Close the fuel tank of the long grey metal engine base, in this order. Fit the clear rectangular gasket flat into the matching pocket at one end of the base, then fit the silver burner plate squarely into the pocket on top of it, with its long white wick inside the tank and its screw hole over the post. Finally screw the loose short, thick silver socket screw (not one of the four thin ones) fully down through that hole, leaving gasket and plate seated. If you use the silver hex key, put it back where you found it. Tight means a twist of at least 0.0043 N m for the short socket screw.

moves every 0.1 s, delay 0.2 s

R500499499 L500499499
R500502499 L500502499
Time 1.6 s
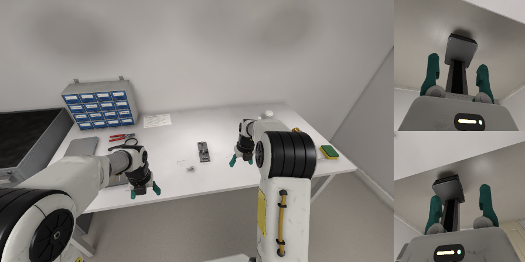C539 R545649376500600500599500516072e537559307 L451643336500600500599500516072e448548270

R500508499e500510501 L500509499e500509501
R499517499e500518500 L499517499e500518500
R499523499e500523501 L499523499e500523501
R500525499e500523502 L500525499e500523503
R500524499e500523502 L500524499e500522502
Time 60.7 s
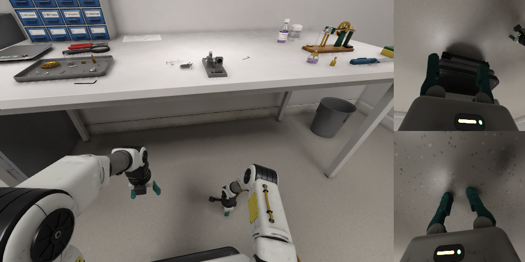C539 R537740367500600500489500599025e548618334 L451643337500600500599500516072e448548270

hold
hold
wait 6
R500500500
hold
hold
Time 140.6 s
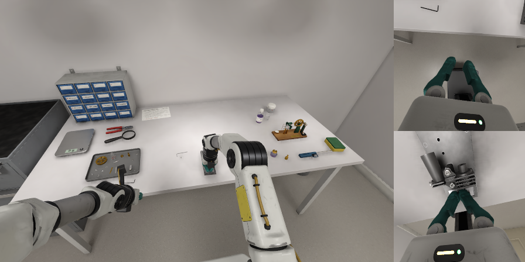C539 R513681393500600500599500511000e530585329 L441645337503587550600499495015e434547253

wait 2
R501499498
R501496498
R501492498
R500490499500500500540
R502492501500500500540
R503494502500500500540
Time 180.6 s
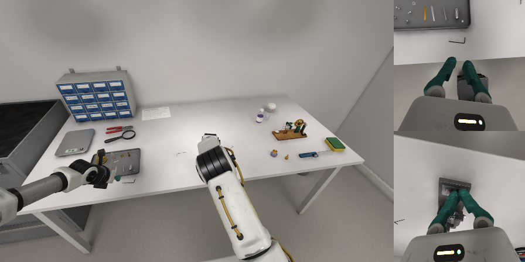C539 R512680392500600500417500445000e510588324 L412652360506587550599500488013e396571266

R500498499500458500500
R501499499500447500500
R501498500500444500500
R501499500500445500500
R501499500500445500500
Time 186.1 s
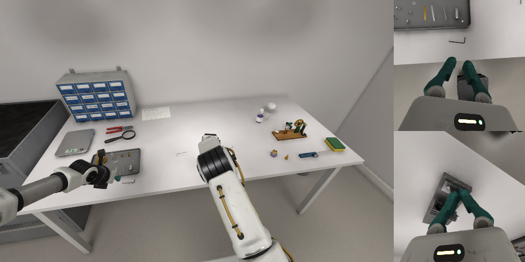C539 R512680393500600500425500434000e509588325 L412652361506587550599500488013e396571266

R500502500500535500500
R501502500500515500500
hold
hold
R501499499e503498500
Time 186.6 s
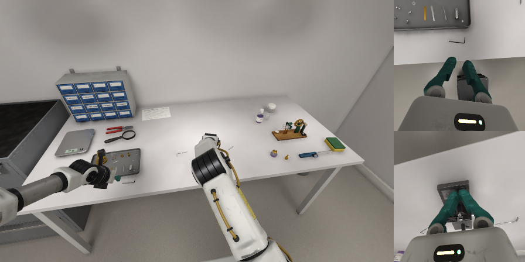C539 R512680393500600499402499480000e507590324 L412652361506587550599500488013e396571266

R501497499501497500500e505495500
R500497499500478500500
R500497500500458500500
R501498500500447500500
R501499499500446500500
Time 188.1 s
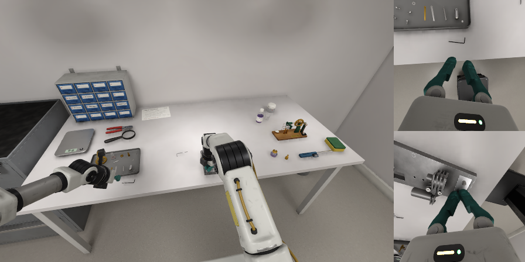C539 R512679392500600500581500441000e521584326 L412651360506587550599500488013e396571265

R501500499500445500500
R500499499500445500500
R501499499500445500500
R501499499500445500500
R501500499500445500500
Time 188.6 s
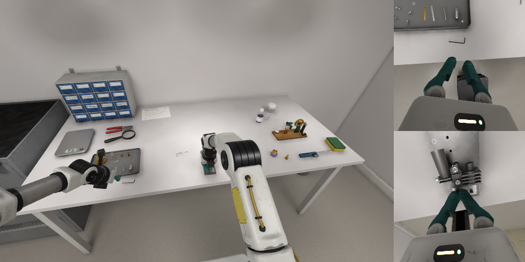C539 R512679392500600501593500536000e527584328 L412651360506587550599500488013e396571265

R501500499500445500500
R501499499500445500500
R500499499500445500500
R500499499500445500500
R501499499500445500500
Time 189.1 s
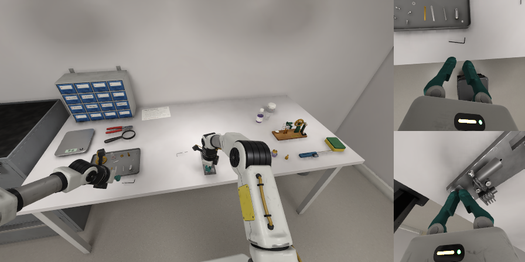C539 R512679392499600500520500598000e533585329 L412651360506587550599500488013e396571265

R501499499500446500500
R500500499500445500500
R500500499500445500500
R501499500500449500500e504504502
R501502499500467500500
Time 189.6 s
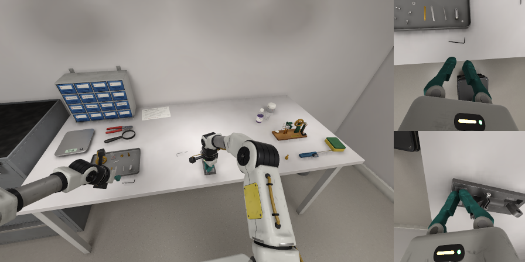C539 R512679392500600500428500570000e539587330 L412651360506587550599500488013e396571265

R500504499500491500500
R500503499500520500500
R500503499500543500500
R500503499500554500500
R500503499500557500500
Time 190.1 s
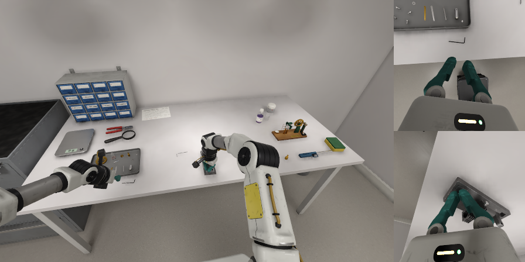C539 R512680393500600500429500570000e537587330 L412652361506587550599500488013e396571266

R500503499500558500500
R500503499500558500500
R500503500500557500500
R500502500500557500500
R501502500500557500500
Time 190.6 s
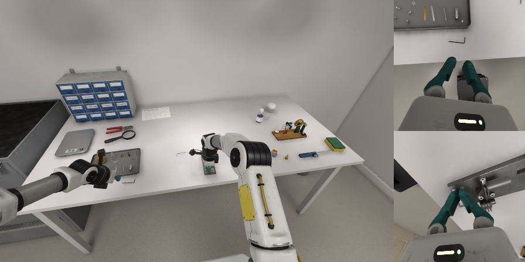C539 R512680393500600500521500598000e531585329 L412652361506587550599500488013e396571266

R501502500501557500500
R501502500501557500500
R501502500500557500500
R501502500500557500500
R501502500500558500500
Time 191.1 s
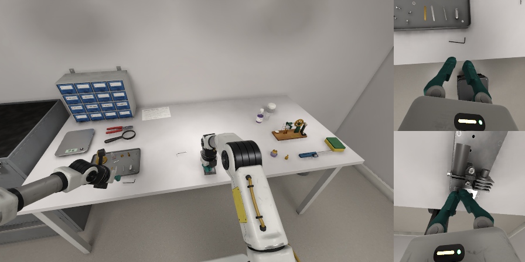C539 R512680392500600500594500535000e525584328 L412652361506587550599500488013e396571266

R501502500500557500500
R501502500501557500500
R501502500501557500500
R501502500500556500500
R501502500500557500500
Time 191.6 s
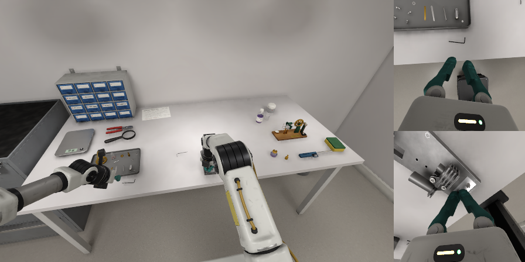C539 R512680393500600500579500438000e519585327 L412652361506587550599500488013e396571266

R501502500501558500500
R501502499501557500500
R501502499500557500500
R501502499500557500500
R501502499501556500500
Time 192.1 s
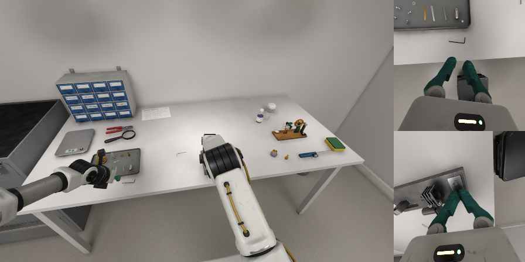C539 R512680392500600499489499401000e513587326 L412652361506587550599500488013e396571266

R501502499501557500500
R501502499500558500500
R501502499500557500500
R501502500500553500500
R501502500500534500500
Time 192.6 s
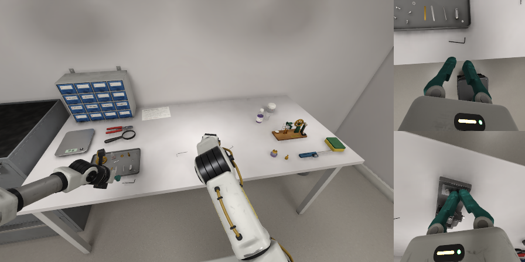C539 R512680392500600500410500456000e508589324 L412652360506587550599500488013e396571266

R500502500500514500500
hold
hold
R501499499e503498501
R501497499500497500500e506495501
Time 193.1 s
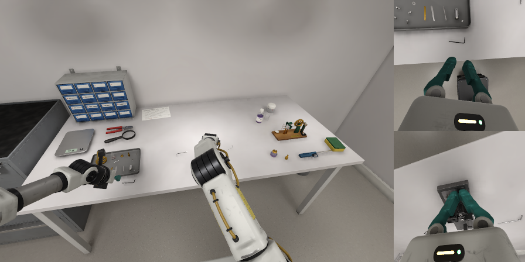C539 R512680393500600499401500485000e506590324 L412652361506587550599500488013e396571266

R501497500500478500500
R500497500501458500500
R500498499501447500500
R501499499500445500500
R501500499500445500500
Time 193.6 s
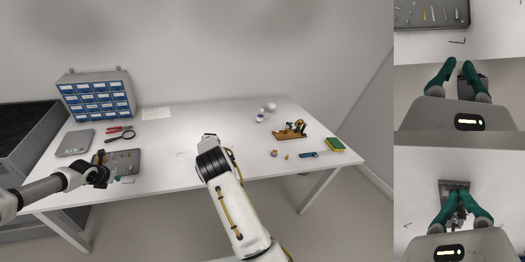C539 R512680392500600500421500438000e510587324 L412652360506587550599500488013e396571265

R501499500500444500500
R501499499500445500500
R501499499500445500500
R501499499500445500500
R501499499499444500500
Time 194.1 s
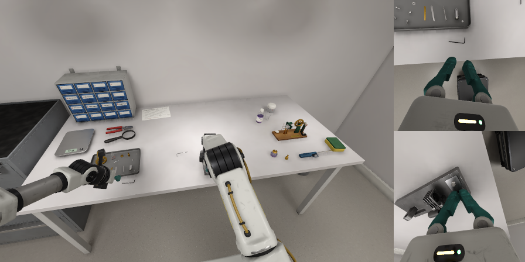C539 R512680392500600500509500400000e516585326 L412652360506587550599500488013e396571265

R501499499499444500500
R501499499500445500500
R501499499500445500500
R500500499500445500500
R500500500500444500500
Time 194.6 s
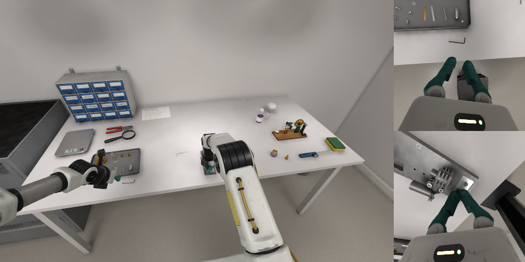C539 R512680392501600500589500455000e522584327 L412652360506587550599500488013e396571265

R501499499500444500500
R501499499499445500500
R501499499499445500500
R501500499500444500500
R501500499500445500500
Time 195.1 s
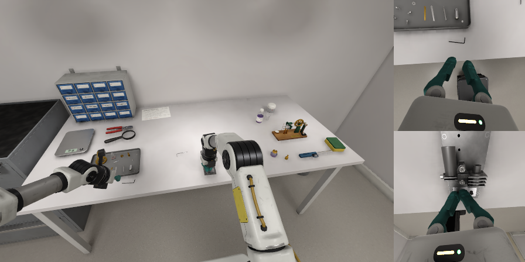C539 R512680392500600500586500552000e528584328 L412652360506587550599500488013e396571265

R500499499500445500500
R500499499500445500500
R501499499500444500500
R501499499500444500500
R501499499500444500500
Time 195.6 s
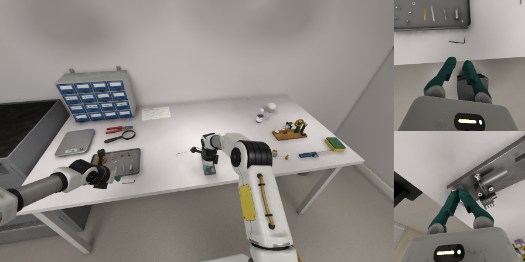C539 R512680392500600500502500600000e534585329 L412652360506587550599500488013e396571265

R500500499500445500500
R500500499499445500500
R501499500500448500500e505505502
R501501499500467501500
R501502499
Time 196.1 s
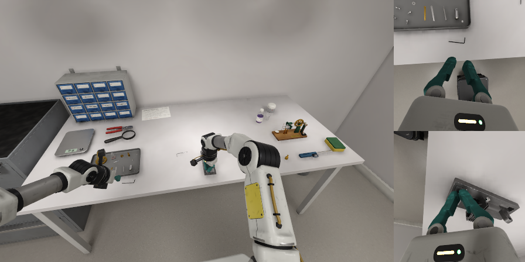C539 R512680392500600500417500556000e539588330 L412652360506587550599500488013e396571265

R500503499500498500500
R501504499500504500500
R501505499500523500500
R501504499500544500500
R501504499500554500500
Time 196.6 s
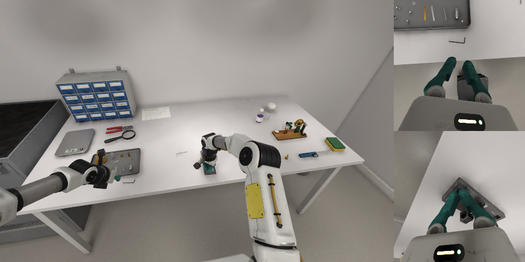C539 R512680393499600500418500557000e539588331 L412651361506587550599500488013e396571266

R500504499500557500500
R501504499499557500500
R501504500499557500500
R501504500500556500500
R501504500500557499500
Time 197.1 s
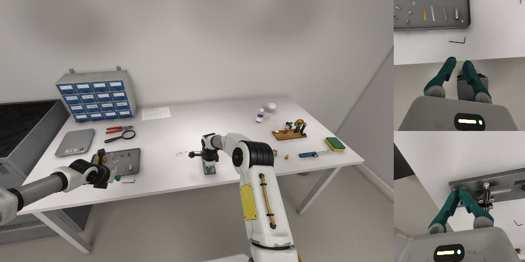C539 R512680393499600500502500600000e533586330 L412651361506587550599500488013e396571266

R501504500500558500500
R501504500500557500500 L501499500
R501504500500557500500
R501504500500557500500
R501504500500557500500
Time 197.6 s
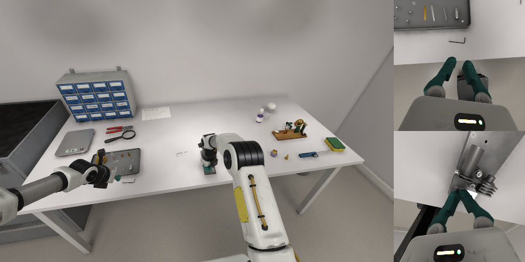C539 R512680393500600500585500552000e526585329 L412651361506587550599500488013e396571266

R501504500500557500500
R501504500501558500500
R502504500501557500500
R502504500500557500500
R502504500500558500500
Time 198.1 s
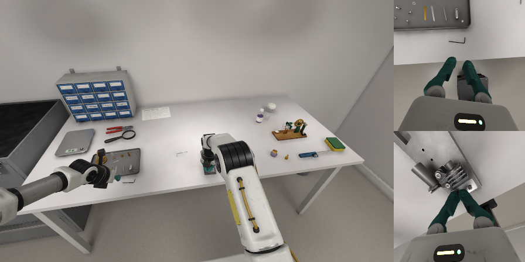C539 R512680393500600500589500455000e520585327 L412651361506587550599500488013e396571266

R502503500500558500500
R501503500501557500500
R501503499501557500500
R501503499500556500500
R501503499500557500500
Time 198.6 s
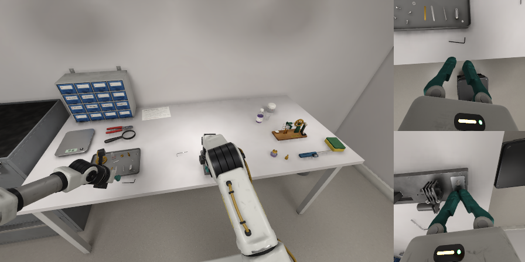C539 R512680393500600500509500400000e514586326 L412651361506587550599500488013e396571266

R501503499500557500500
R501503499500557500500
R501503499500556500500
R501503499500557499500
R501503499500553499500
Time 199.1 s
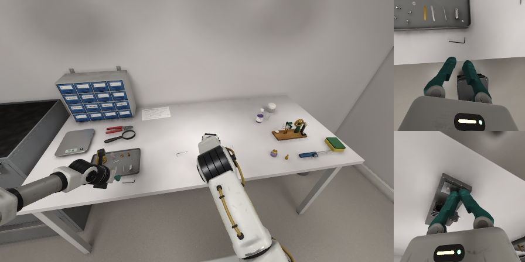C539 R512680393499600499421499439000e509589325 L412651360506587550599500488013e396571266

R500503499500535500500
hold
hold
hold
R500500499e502499501
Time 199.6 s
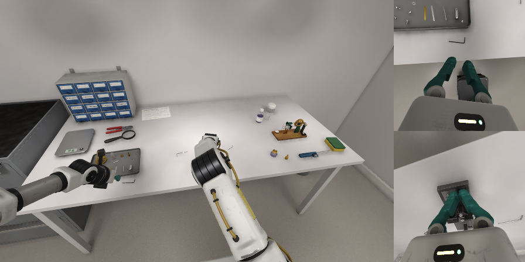C539 R512680393500600499401499485000e506590324 L412651361506587550599500488013e396571266

R500497499500497500500e504496501
R501497499500479500500e507495501
R501497499501458500500
R501499499501447500500
R501499500500445500500
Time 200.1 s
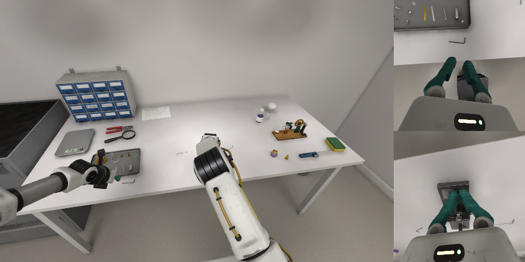C539 R512680392500600500410500456000e509588324 L412651360506587550599500488013e397571265

R501499500500444500500
R500499500500444500500
R501499499500445500500
R501499499500445500500
R501499499500445500500
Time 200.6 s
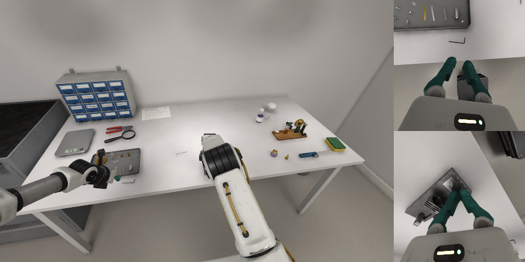C539 R512680392501600500490500401000e515586325 L412651360506587550599500488013e396571265

R501499499500445500500
R501499499500444500500
R501499499499444500500
R501500499499445500500
R501500499500445500500
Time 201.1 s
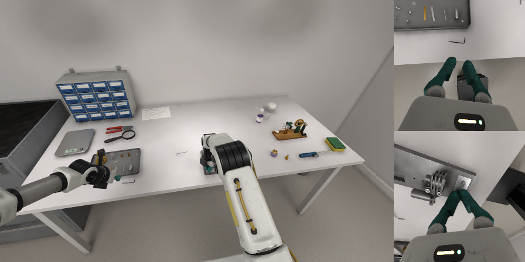C539 R512680392500600500579500438000e521584327 L412651360506587550599500488013e396571265

R500499499500444500500
R500499499500444500500
R501500499500445500500
R501500499500445500500
R501499499499444500500
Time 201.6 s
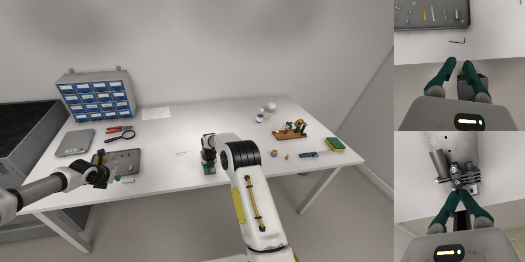C539 R512680392500600501594500533000e527584328 L412651360506587550599500488013e396571265

R501499499499444500500
R501499499500445500500
R500499500500445500500
R500499500500444500500
R501500499500445500500
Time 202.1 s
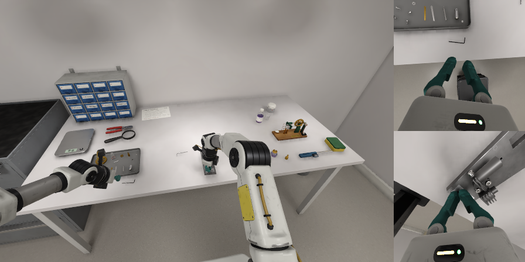C539 R512680392500600500521500598000e533585329 L412651360506587550599500488013e396571265

R501500499500445501500
R500499499500445501500
R500499499500445500500
R501500499500448500500e504503501
R501501499500467500500
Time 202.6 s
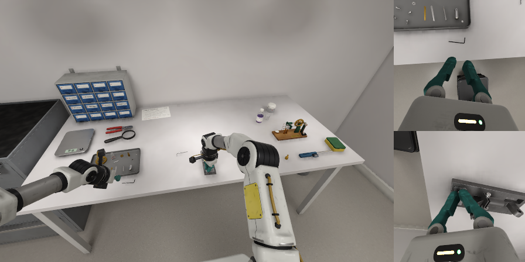C539 R512680392500600500429500570000e539587330 L412651360506587550599500488013e396571265

R500502499
R500503499
R500504499500504500500
R500505499500523500500
R501505499500543500500
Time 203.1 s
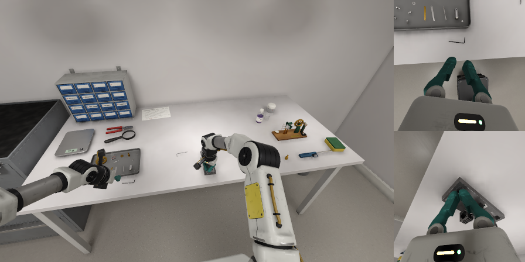C539 R512680393500600500412500548000e538588331 L412652361506587550599500488013e396571266

R501504499500554500500
R500504499500557500500
R500504499500557500500
R500504500500558500500
R501504500500558500500
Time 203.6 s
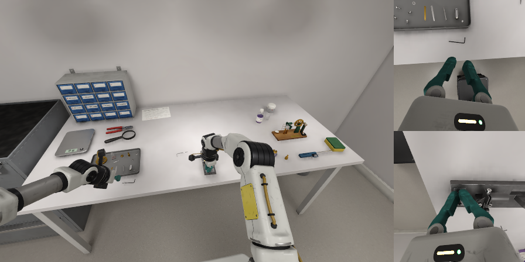C539 R512680393500600500481500598000e533586330 L412652361506587550599500488013e396571266

R501504500500557500500
R501504500500557500500
R501504500500557500500
R501504500500557500500
R501504500500557500500
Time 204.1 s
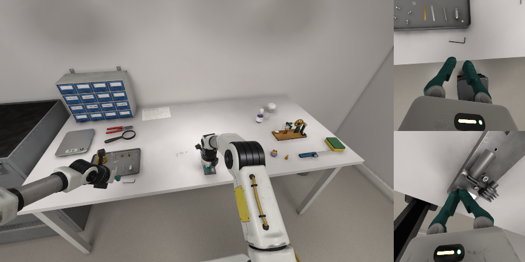C539 R512680393500600500573500568000e527585329 L412652361506587550599500488013e396571266

R501504500500557500500
R501504500501557500500
R501504500501558500500
R502504500500557501500
R502504500500557501500
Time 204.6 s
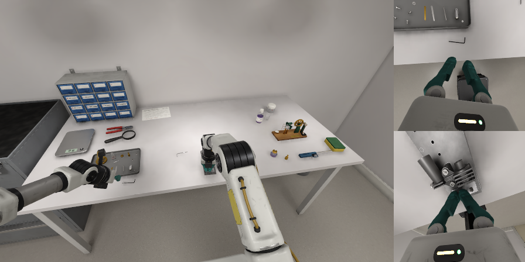C539 R512680393501600500597500474000e521585328 L412652361506587550599500488013e396571266

R502504500500557500500
R501504499500557500500
R501503499500557500500
R501503499500557500500
R501503499500557500500
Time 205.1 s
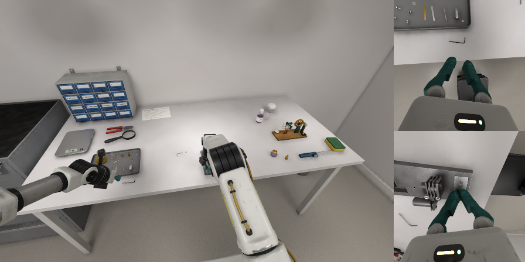C539 R512681393500600500530500404000e515586326 L412652361506587550599500488013e396571266

R501503499501557500500
R501503499501557500500
R501503499500557500500
R501503499500557500500
R500503499500557500500
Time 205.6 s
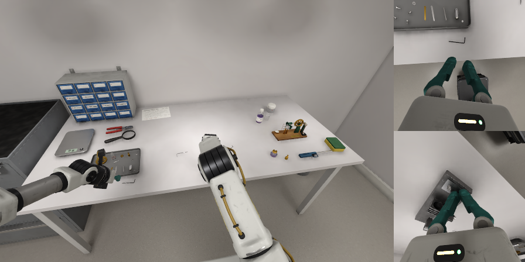C539 R512681393500600500435500424000e510588325 L412652361506587550599500488013e397571266

R500503499500554500500
R500503499500535500500
R500503500500514500500
hold
hold
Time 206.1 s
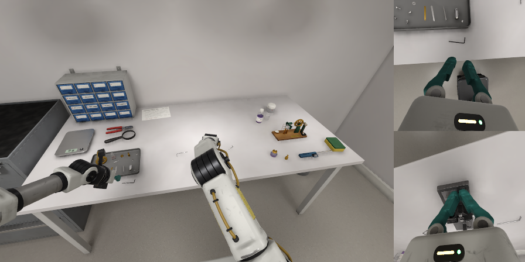C539 R512681393500600500401500485000e506590324 L412652361506587550599500488013e396571266

hold
R500500499e503498501
R500497499500497500500e505496501
R501497499500478500500e507495501
R501497499500458500500
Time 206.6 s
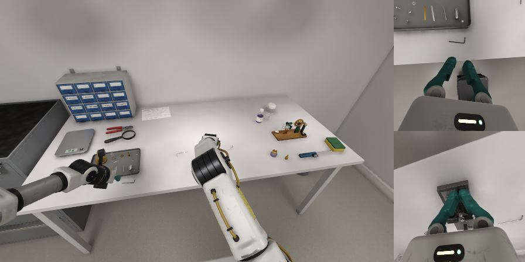C539 R512680392500600499401500483000e507589324 L412652360506587550599500488013e396571265

R501498499500447500500
R501499500501445500500
R501499500500445500500
R501499499500445500500
R501499499500444500500
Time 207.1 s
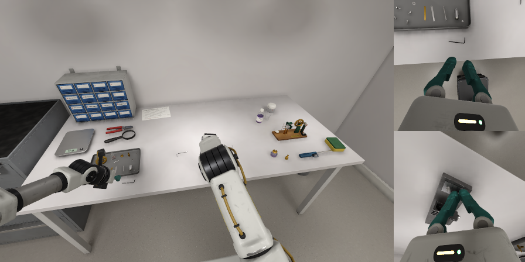C539 R512680392501600500451500413000e512587325 L412651360506587550599500488013e396571265

R501499499500445500500
R500499499500445500500
R500499499500444500500
R501499499499444500500
R501500499499445500500
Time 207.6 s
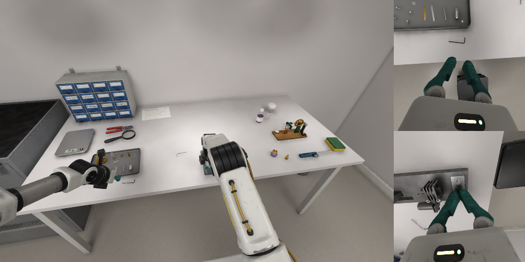C539 R512680392501600500548500412000e518585326 L412652360506587550599500488013e396571265

R501500499500445500500
R501499499500445500500
R501499499500445500500
R501499500500445500500
R501500500499444500500
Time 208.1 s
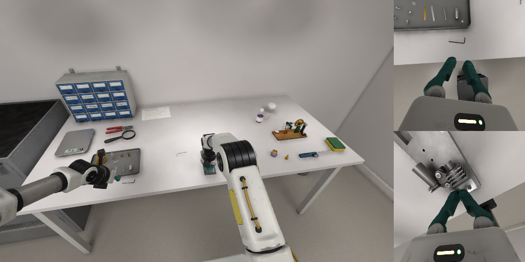C539 R512680392501600501600499494000e524584327 L412652360506587550599500488013e396571265

R501500499499445500500
R500499499500445500500
R500499499500445501500
R501499499500445500500
R501499499500445500500
